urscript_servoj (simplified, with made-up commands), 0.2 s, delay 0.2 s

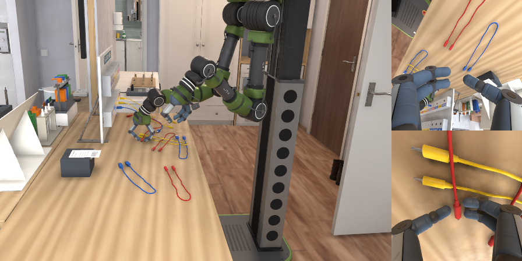R joints -21 9 81 -18 -54 -142, 557 -52 800, 0 9 -100, -99 16 2, 20, tips 0 -18 128, 12 18 130, -12 19 131. L joints 34 -6 136 11 -87 -162, 423 368 1033, 22 -26 -94, 76 64 0, 20, tips 0 19 130, 12 -18 131, -12 -18 130. Torso joints 687. Base. Camera 488 1662 1429, -11 -94 -31, -99 10 5
right: servoj([-0.3715, 0.1528, 1.4113, -0.3202, -0.9459, -2.4732])
right: rq_move(216)
right: set_thumb([0.000, -0.018, 0.128])
right: set_index([0.012, 0.018, 0.130])
right: set_middle([-0.012, 0.019, 0.131])
left: servoj([0.5886, -0.0996, 2.3672, 0.1915, -1.5205, -2.8353])
left: rq_move(214)
left: set_thumb([0.000, 0.019, 0.130])
left: set_index([0.012, -0.018, 0.131])
left: set_middle([-0.012, -0.018, 0.130])
set_torso([0.687])
set_base([0.000, 0.000, 0.0000])

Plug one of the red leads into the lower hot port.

right: servoj([-0.3718, 0.1533, 1.4004, -0.3162, -0.9418, -2.4729])
right: rq_move(234)
right: set_thumb([0.000, -0.014, 0.129])
right: set_index([0.012, 0.013, 0.130])
right: set_middle([-0.012, 0.014, 0.131])
left: servoj([0.5888, -0.0987, 2.3681, 0.1916, -1.5222, -2.8350])
left: rq_move(212)
left: set_thumb([0.000, 0.020, 0.130])
left: set_index([0.012, -0.018, 0.130])
set_base([0.000, 0.000, 0.0001])
